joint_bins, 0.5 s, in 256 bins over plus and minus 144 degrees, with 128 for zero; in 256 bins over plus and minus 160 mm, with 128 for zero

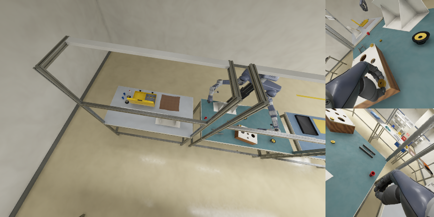R joints 57 72 -61 57 86 -78 -48, 590 -401 1062, 0 0 -100, 77 64 0, 0, tips 15 43 124, 24 50 125, 6 51 125, -10 41 60, -21 41 55. L joints 75 60 -67 55 90 -91 -94, 440 470 936, 1 0 -100, -39 92 0, 18, tips 14 -30 124, 24 -63 126, 7 -63 125, -10 -43 56, -22 -41 51. Torso joints 673. Base. Camera 1861 -452 2566, -39 -26 -88, -65 76 6

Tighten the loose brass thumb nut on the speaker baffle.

128 128 128 128 128 128 128 0 128 128 128 128 128 128 128 128 128 128 128 128 128 128 128 109 137 121 106 124 111 80 9 129 129 129 128 129 128 128 128 128 128 128 128 128 127 127 128 128 128 128
